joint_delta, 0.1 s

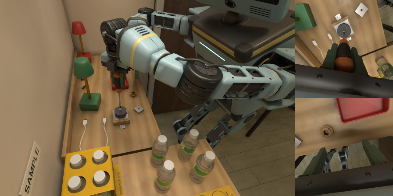R joints 111 56 -87 123 -93 90 -107, 419 -241 122, 0 0 -100, -11 -99 0, 78. L joints 122 1 -83 64 93 -98 -72, 553 -35 226, 0 -1 -100, -70 71 0, 29. Torso joints 414. Base. Camera 651 497 631, -30 -68 -67, -94 34 7

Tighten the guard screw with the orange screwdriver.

R499500499500499499500500 L502500494499503505784471 B500500500
